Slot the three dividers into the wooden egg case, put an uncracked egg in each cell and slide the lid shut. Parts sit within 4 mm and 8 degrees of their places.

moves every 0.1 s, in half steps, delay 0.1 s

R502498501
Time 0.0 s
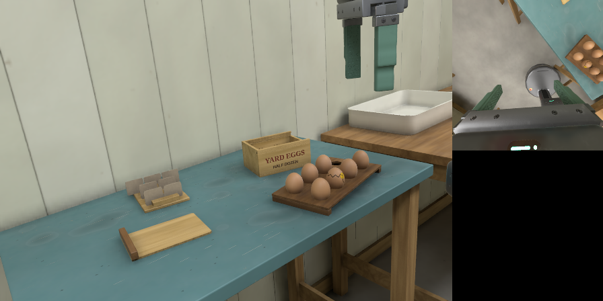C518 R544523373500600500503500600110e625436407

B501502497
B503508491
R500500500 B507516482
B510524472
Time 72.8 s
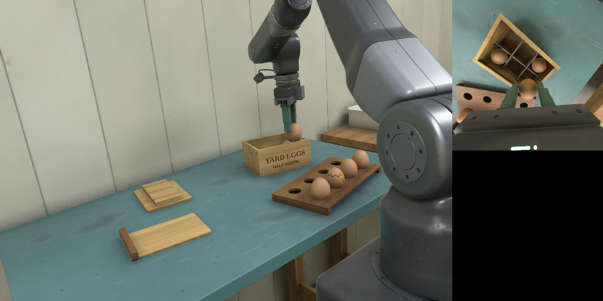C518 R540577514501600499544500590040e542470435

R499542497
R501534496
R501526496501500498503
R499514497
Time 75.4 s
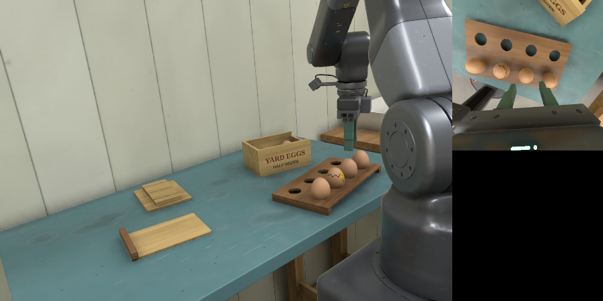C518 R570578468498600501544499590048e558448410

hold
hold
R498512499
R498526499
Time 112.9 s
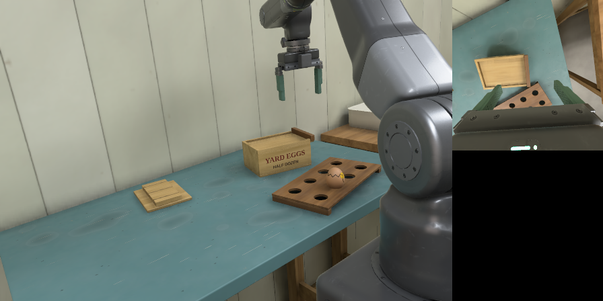C518 R550554522500600502594499533110e549466432

hold
hold
hold
hold
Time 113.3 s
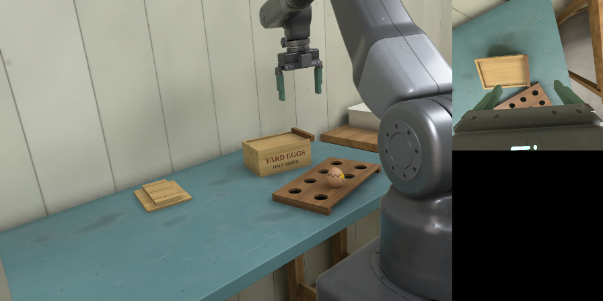C518 R550554522500600502594499533110e549466432

hold
hold
hold
hold
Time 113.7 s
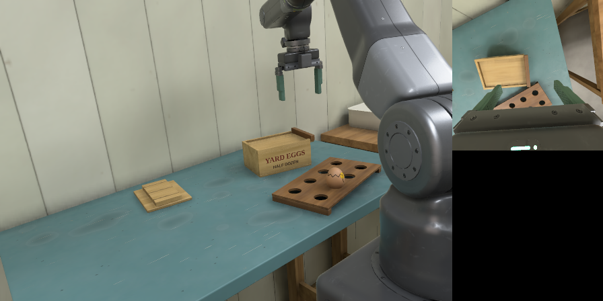C518 R550554522500600502594499533110e549466432

done
